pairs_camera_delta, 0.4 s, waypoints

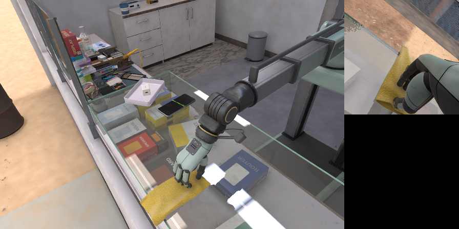R 64 194 675, 7 79 61, -82 39 -42, 24, tips 15 28 123, 21 67 125, 4 67 125, -13 67 122. Camera 591, -9 -78 -62

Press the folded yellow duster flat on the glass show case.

position x=+76 y=-35 z=+38 rotation rx=+0.2 ry=+0.1 rz=-0.1 grip=-1 thumb thumb_x=+0 thumb_y=-2 thumb_z=+1 index index_x=+0 index_y=+0 index_z=+1 middle middle_x=+0 middle_y=+0 middle_z=+0 ring ring_x=+0 ring_y=+1 ring_z=+0
